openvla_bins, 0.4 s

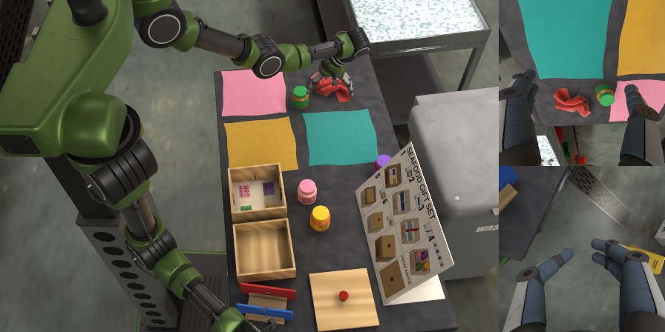R 56 520 1360, 46 63 63, 57 34 -75, 26, tips 0 -21 144, 12 22 145, -12 22 145. L 289 -269 1829, 6 58 81, -100 -2 9, 126, tips 0 75 145, 12 -74 147, -12 -74 147. Base. Camera 1566, -7 -58 -81

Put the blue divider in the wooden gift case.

131 107 149 149 149 158 69 128 128 128 128 128 128 128 128 128 128 128 128 128 128 128 255 128 128 128 128 128 128 128 128 128 128 128 128
